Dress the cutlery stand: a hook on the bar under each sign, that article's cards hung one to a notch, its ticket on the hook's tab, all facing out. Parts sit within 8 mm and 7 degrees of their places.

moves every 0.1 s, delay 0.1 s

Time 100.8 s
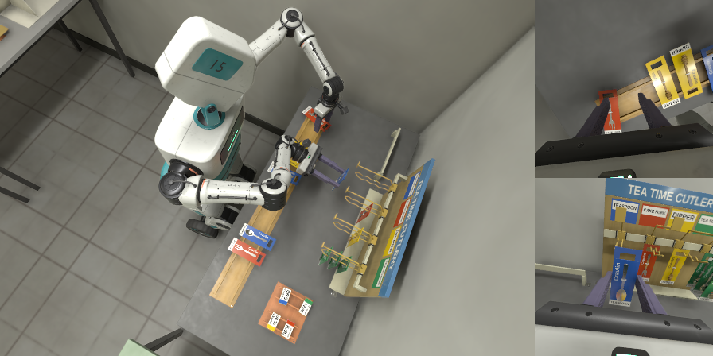C569 R591785361587518454453500412054e517734329 L579809438502600497429499429067e536726500

R507501502e500507502 L497507533509502507500
L499504520505501504500
R500500500 L499502509
L500501503501500500500
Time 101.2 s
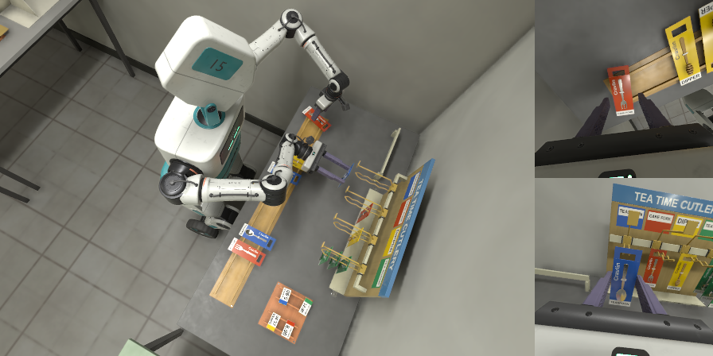C569 R595785364588514454454500411054e517738332 L578812453491599509427499432067e535727501

hold
hold
hold
R507500497e500505495 Le500500500
R514500493501500501500e500509492 L500501499
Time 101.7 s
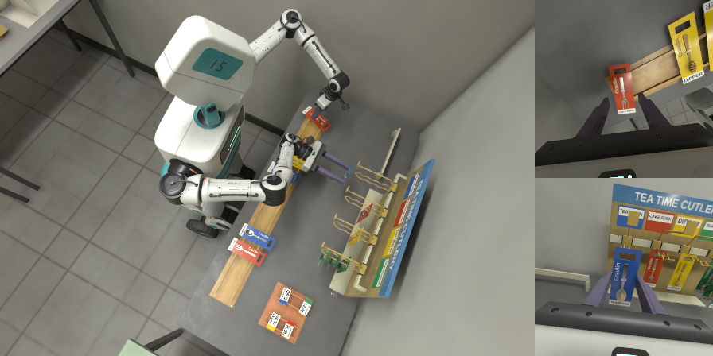C569 R595784364588514454454500411054e517738332 L578812454491599510427500432067e535727501

R518502490e500508493 L501507500
R519504490 L501514501
R519506491 L500519501e503508498
R518505491e499510497 L500521500e503511498
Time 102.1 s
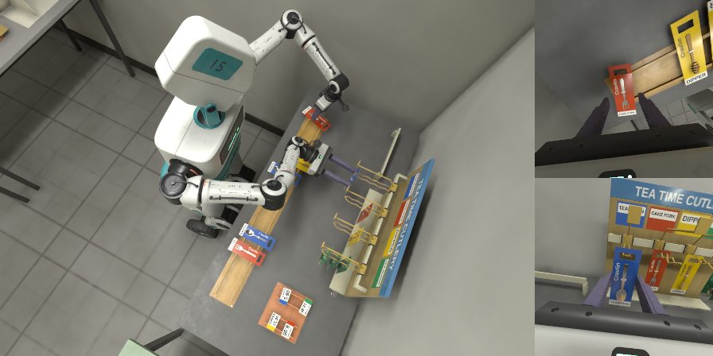C569 R602785360587515454454500411054e517741329 L578816454491599510427500432067e536728500

R518500491e499510494 L500519500e503512499
R518495491 L500515501500500500485e502508499
R518499491 L501509500e502502498
R518503491 L500504500
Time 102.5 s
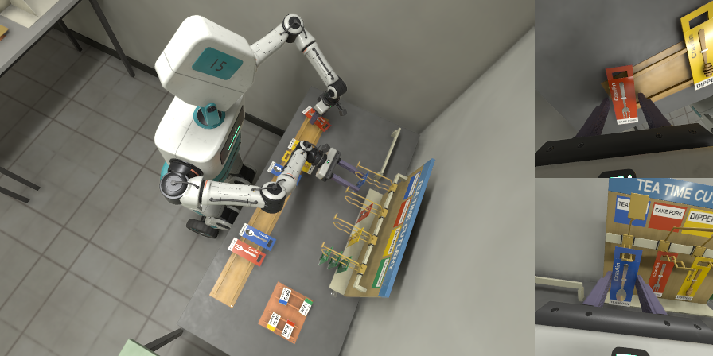C569 R610786356588516454454500411054e516744328 L578824454490599510427500432067e537732500

R517500491 L500501500
R517494491
R518497491
R517504492500500500511
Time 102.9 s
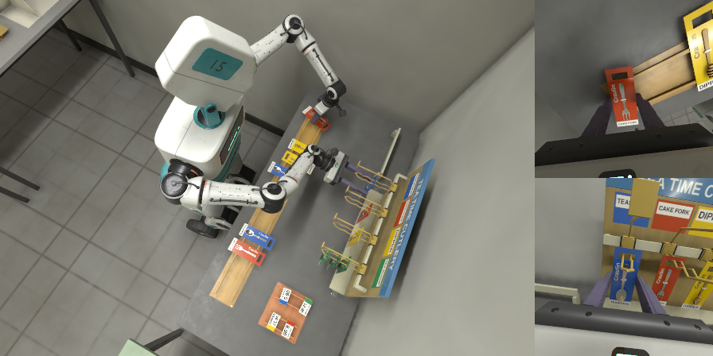C569 R618785352588515454454500411054e516745328 L579825454490599510427500432054e537732499

R510507495
R503506499
L501498500
L501494498500500499500
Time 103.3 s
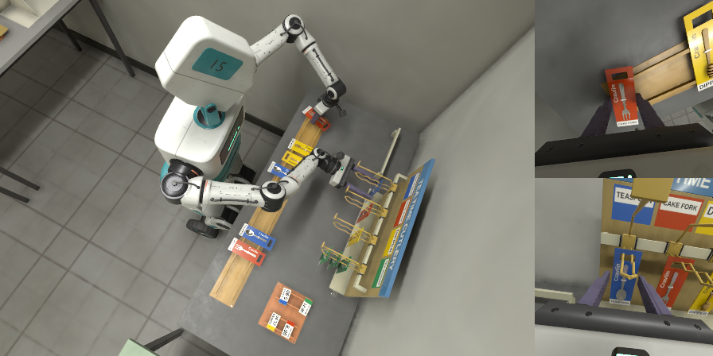C569 R623787349587515454454500411065e516748330 L578825454490599510427500432054e537732499

L503488493498500497500
R499500500 L505483488495499495500
R494500503501500501500 L508480478492497493500
R486500506502500504500 L510479468490497490500
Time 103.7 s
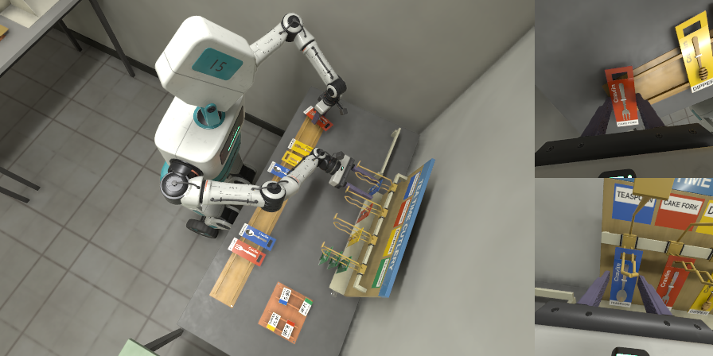C569 R623787349588515454454500411065e516748330 L580820451495600507427501431054e536731501

R474501512504500508500e501487489 L511478459488497488500
R463501516506500511500e501483487 L511479455487496487500
R453502515507500514500e500483483 L511479454488496487500
R448503508507501516497e498485478 L511479454488496487500
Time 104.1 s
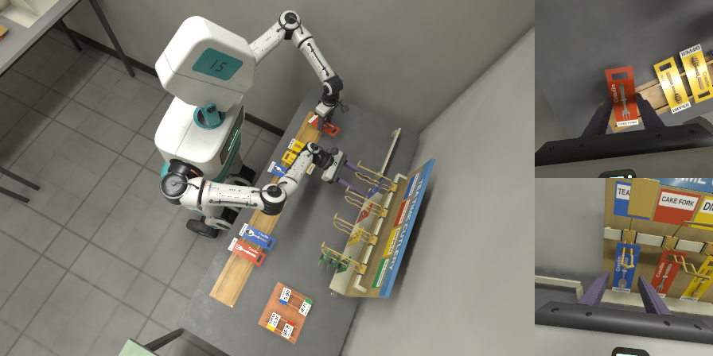C569 R612788355586527456454500411065e516743325 L584811435511599490431500427054e534730502

R447504495508501517500e495487468 L509481453488496486500
R448504482508501517500e491489459 L507482453488496486500
R448505471508501517500e486492452 L503485453488496486500
R449506465509501517500e480494447 L499487452488496485500
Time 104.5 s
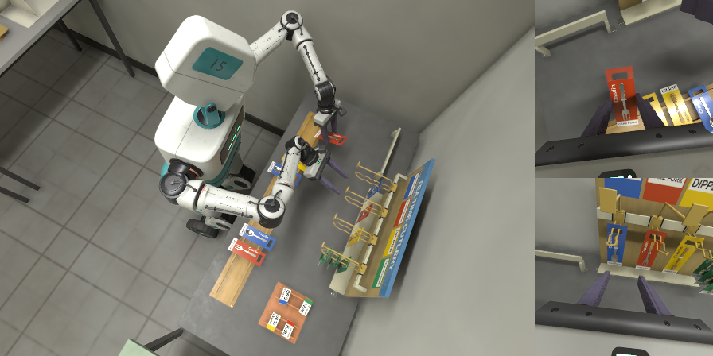C569 R589789354576552461454500411065e514737311 L588802414532591474436501423054e537728500

R449508463509501518500e475495447 L496489452489496485500
R449510463508501518500 L495489452489497485500
R449513464508501517500 L495489452489497485500
R449516464508501517500 L494489453489496485500e524510465
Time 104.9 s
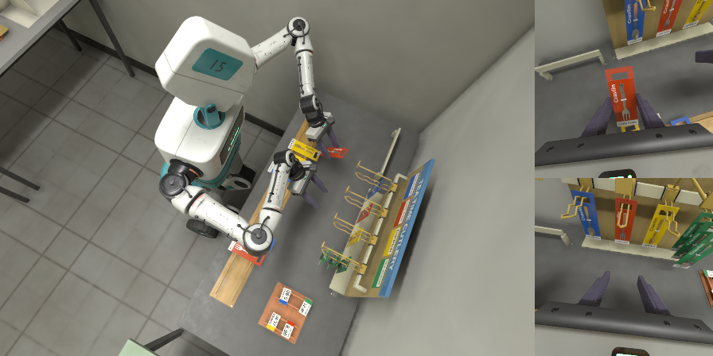C569 R567792339560574469454500411062e503735289 L586797393553576462441501420054e544730492

R449518464509501518500e458503457 L494488452489496485500e525513457
R448518464509501518500 L495488452489496484500e524518451
R448517465508501518500 L495488453490496484500e520521446
R448517465508500518500 L494488453490496484500e515524442
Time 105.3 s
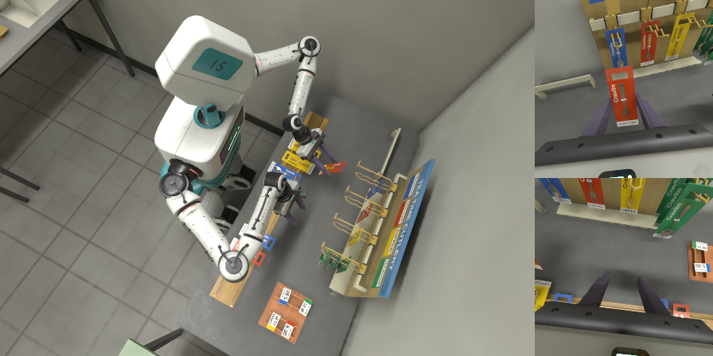C569 R544799324540590480453501412062e484736270 L583792372570555455446501416054e554736473

R449516465509500517500 L496489453490496484500e510524442
R449516465509501517500 L499491454491497484500e504522444
R449515466508501517500 L502494459492497485500e499520449
R450514467508500517500 L503495465493497487500
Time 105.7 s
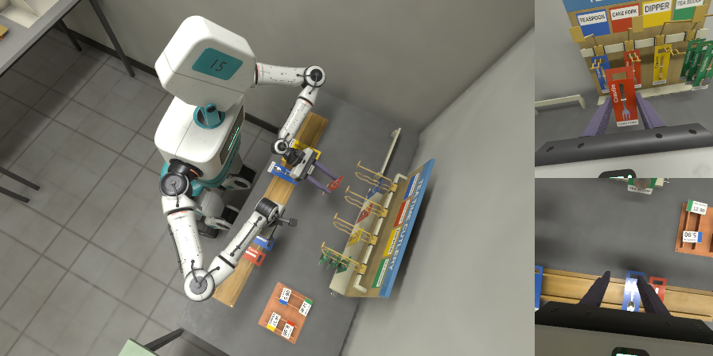C569 R521806309516599493453501412062e460739258 L581788351583531453451500413054e558746447

R454513469507500516500 L502497475496498491500
R461510473506500513500 L502498485498499495500
R472507482504500509500 L501500494499500498500
R483504489502500506500
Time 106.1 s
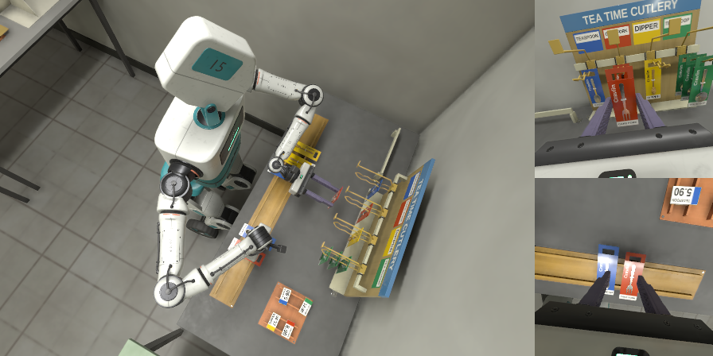C569 R501812296493600504453501412062e440740256 L582786340588515455454500411054e556752433

R492502495
R498501498
hold
hold
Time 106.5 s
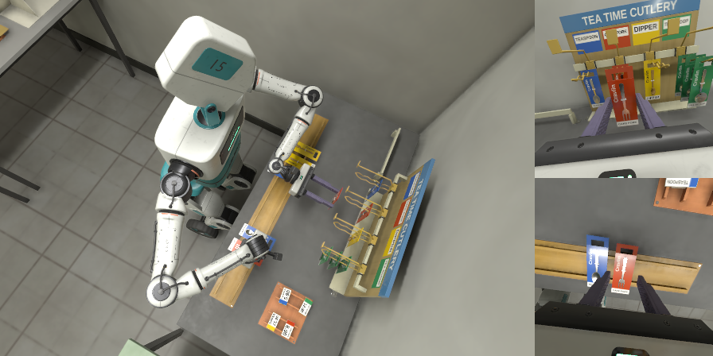C569 R496813293488599507453500412062e437740256 L582786339588514454454500411054e556752433

hold
R500507500 L508499497499500499500
R500514501 L515499494
R501519501 L519501492e500497498
R501521500 L519503491e500496497
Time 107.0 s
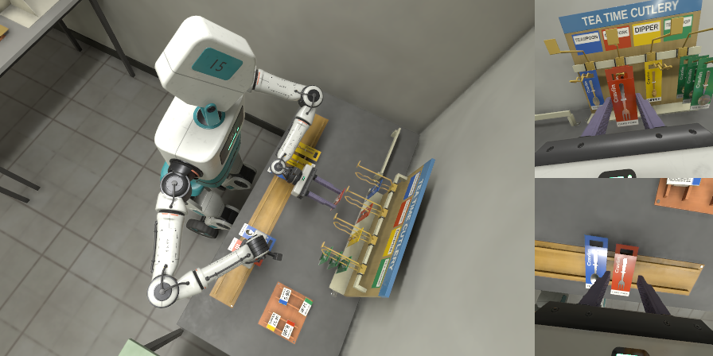C569 R496816293488599506453500412062e437741256 L585786338588513454454500411054e556752433

R500519500 L519506491e499500495
R500515500500500500489 L518506491e499501495
R500509500 L517500491
R500504500 L518495491
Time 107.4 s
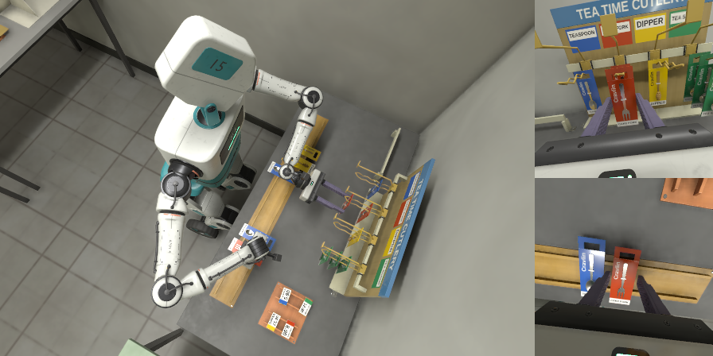C569 R497824293488599506453500412062e439743256 L594788334588513455454500411054e556751431

R500501500 L518498491
L517504492500500500512
L510507495
L503505498
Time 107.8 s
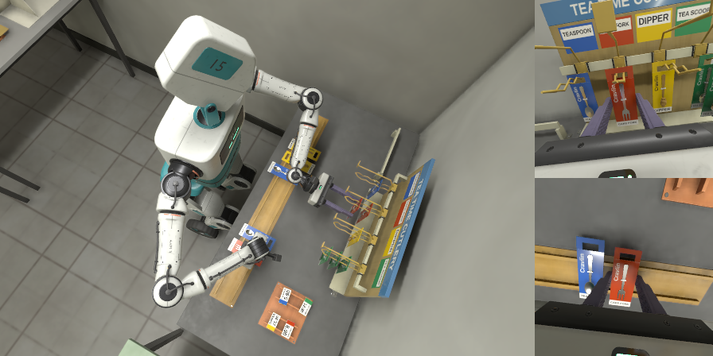C569 R497825293488599506453500412054e439743256 L601788330588513455454500411054e555752429

hold
hold
R501498500
R502494500 L499500501
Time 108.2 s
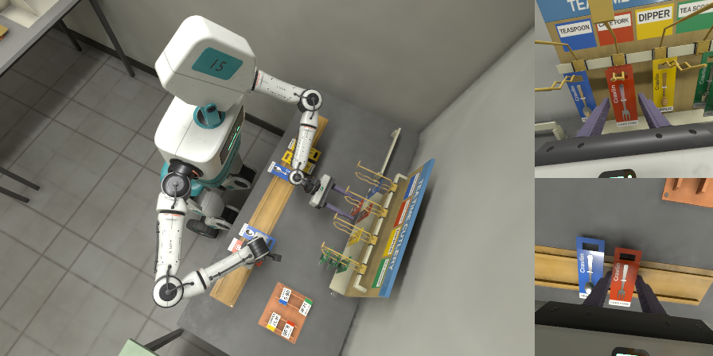C569 R497825293488599506453500412054e439743256 L602789329588513454454500411066e555752429

R506488500499500497500 L496500502501500502500e501495501
R511483501497500494500 L492501504502500504500e502493503
R520480504495500490500 L484501508504500508500e503491506
R528479507493500487500 L477501512506500512500e504487510
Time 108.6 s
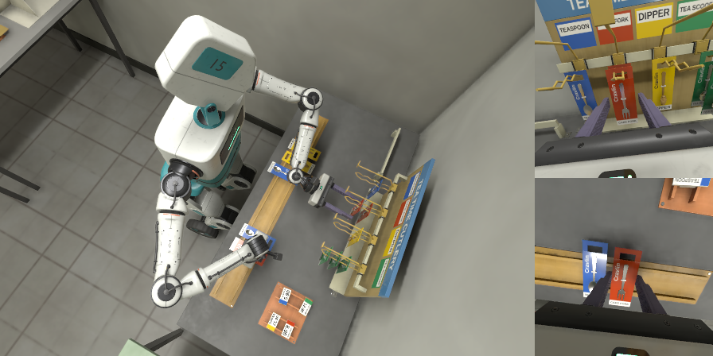C569 R499820293492600504453500412054e439742256 L600789330588516455454500411066e555751429

R534479509492500485500 L473501517507500514500e504486513
R537480510492500484500 L473503522508500516494e504485516
R538481511492500484500 L476504527508500517500e504483520
R538481512492500484500 L481504531508500517500
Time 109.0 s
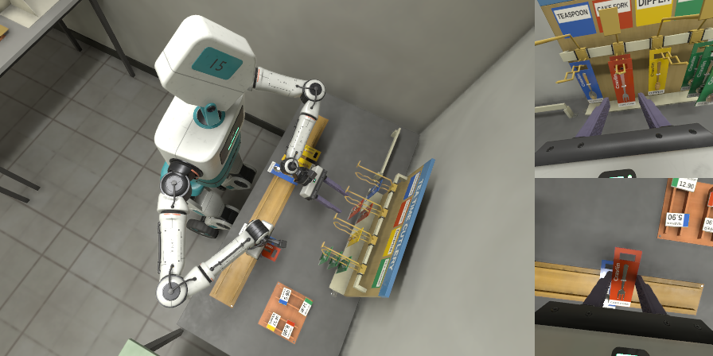C569 R513811296514599492453500412054e445740256 L589790338582538457454500411066e557745435

R538480513492500484500 L484505535509500517500
R537481514492500484500e530495506 L486506537509500517500
R535483518492500484500e534497509 L487508538509500517500
R534485521492500484500 L487509538509500517500
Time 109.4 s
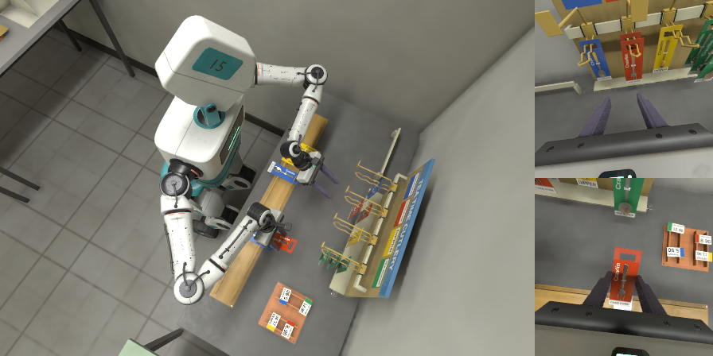C569 R530802302537591480453500412054e457739258 L582792353569563464453500412060e559739448

R533487524492500484500 L486512537509500517500
R531488526492499483500 L486514537509500517500
R531488527492499483500 L486515537508499517500e495495526
R531488527492500484500 L486515536508499517500
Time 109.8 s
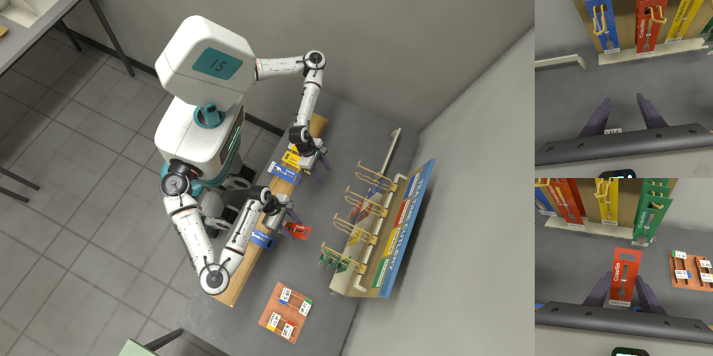C569 R545796312557576469453500412054e475741264 L576797369550582473453500412060e557736461

R531487527491500484500 L486515536509500517500
R530488527491500484500e538507533 L486515537509500517500
R530486527492500483500e534505534 L485514537509500517500
R531486527492499483500e530504536 L485513537509500517500
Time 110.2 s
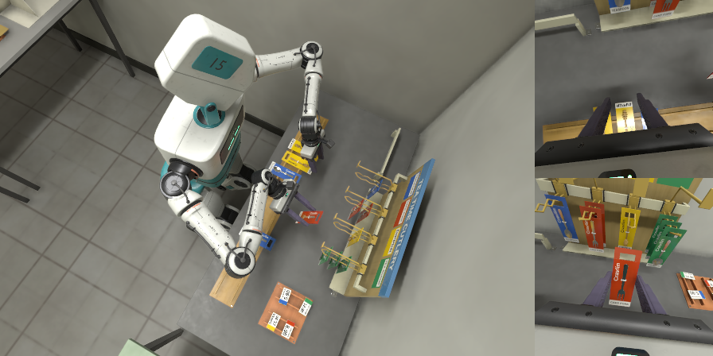C569 R559791324573555460453499412054e493744278 L570804385528595485453500412060e555735471

R532488526492499484500e526503535 L485513537509500517500
R532491523492500484500 L485514537509500517500
R530493519493500485500 L487512533508500515500
R527495514494499488500 L489509528507500513500
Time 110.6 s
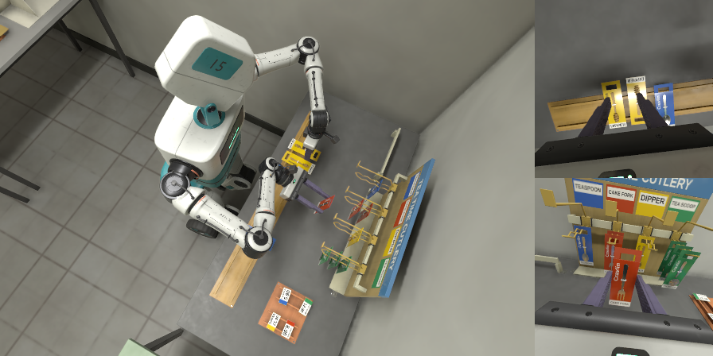C569 R573786335584530455453500412054e505747293 L564809402503600498453500412060e552737477

R520497509495499492500 L492506520505500509500
R512499505497499495500 L495504512503500505500e500497502
R505500502 L498502506502500502500e500496499
R501500500500500499500 Le501498499
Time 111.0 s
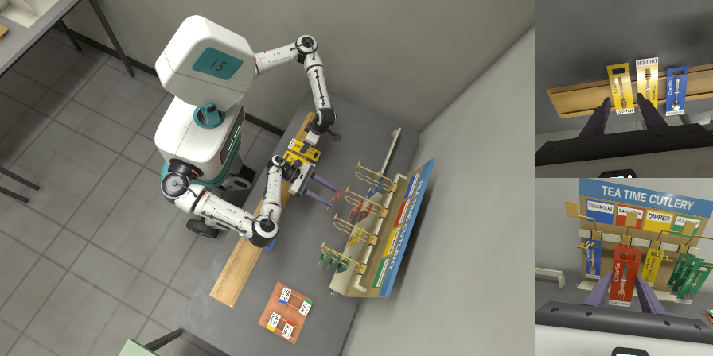C569 R582784339587515454453500412054e509749301 L560813411488599506453500412060e551738480

R500500500
hold
hold
R507500496500499501500 L500507500
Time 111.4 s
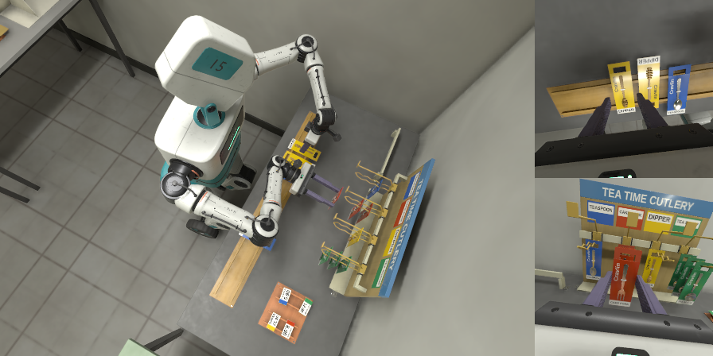C569 R582784339588514454453500412054e509749301 L560813412488599506453500412060e551737480

R515500493e499495496 L500514500
R519502491e500494498 L500519500
R519504491 L500521501
R518506491 L500519501
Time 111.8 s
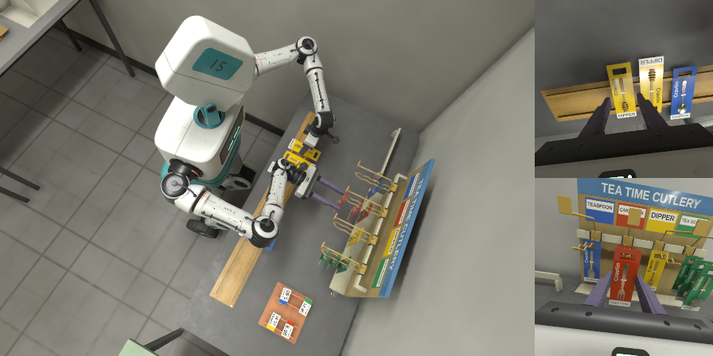C569 R589785336588514454454500411054e509748300 L560819412488599507453500412060e551739479

R517507491501500501519 L500515500500500500492
R510506495 L500509499
R503505498500500500500 L500504500
L500502500
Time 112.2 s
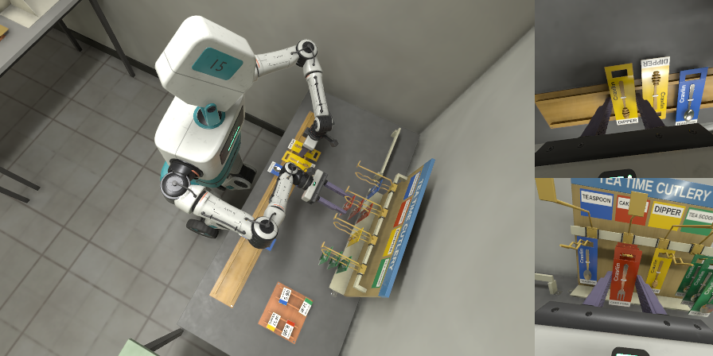C569 R594787333588515454454500411054e508749300 L560824412488599507453500412054e551742479

hold
hold
R499500501
R495499502501500501500
R489499503501500502500
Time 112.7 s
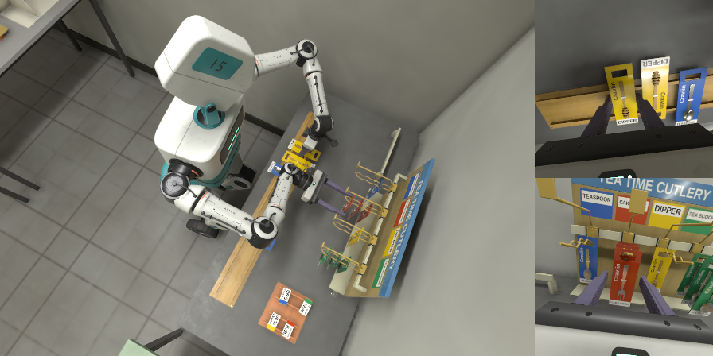C569 R594788333588515454454500411073e508749300 L560824412488599507453500412055e551742479

R479499499502500505500e497494492 L501499500
R469499493503501507500e493490483 L502495499
R462500484504501508500 L503488495498500497500
R458501475505501509500 L505483490497500494500
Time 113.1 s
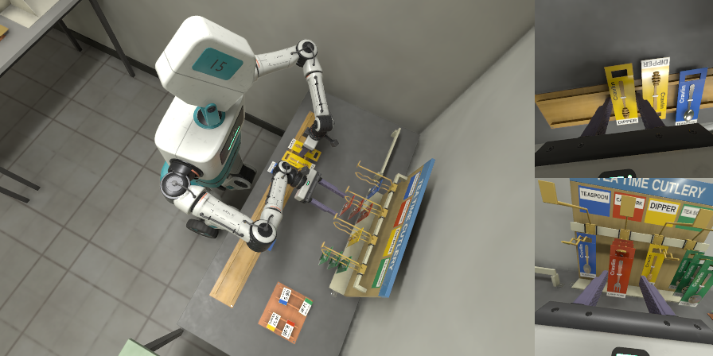C569 R585787333586522455454500411073e506747296 L560824411488599507453500412055e551742479

R459504466505501510500e472492460 L509480482495499490500
R462506461505502510500e468489460 L511479474494500487500
R467509457505502510500e461491459 L512479468493500485500
R471510454505502510500e454491459 L513480464492500484500
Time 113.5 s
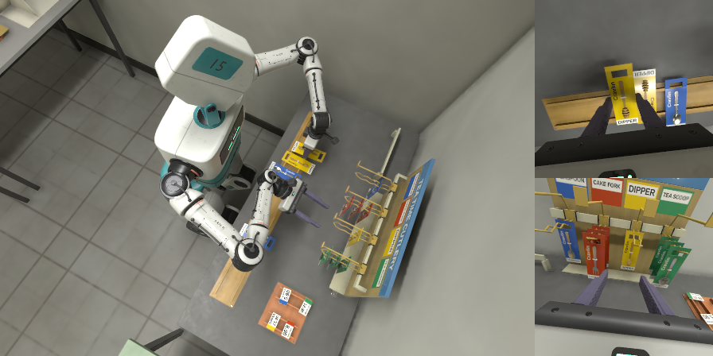C569 R567789320582538456453500412073e494743279 L564815404502600499453500412055e552739478

R473511452505501510500e447488461 L513479462491500484500
R474511452506501510500 L512480462491500484500
R474512452506502510500 L511481463492500484500
R475511452505501510500 L510482462492500484500
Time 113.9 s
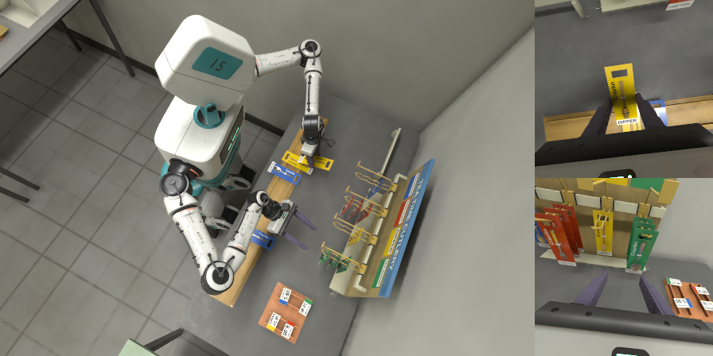C569 R555793299574553459451500413073e471739263 L569806388526596487454500411055e554736471

R475511452505501510500 L506484461491500484500
R474511452505502510500 L502487460491500483500
R477511452505502510500e470500497 L499489460492500483500e506502465
R482512453506501510500 L498490459492500484500
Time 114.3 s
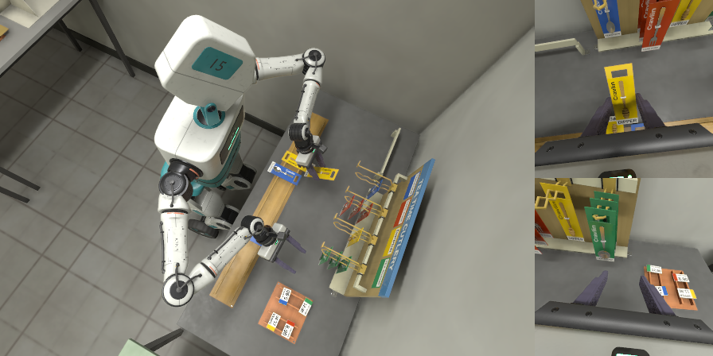C569 R543798278564567462450500414073e444737256 L571799370548584475454500411055e557736460

R493513455506500509500 L498490459492500484500
R504514457506501509500 L496490459492500484500e500507456
R518516460505501510500e521494500 L496490459491500484500e498507457
R528517463505501510500 L496489459491500483500e495509457
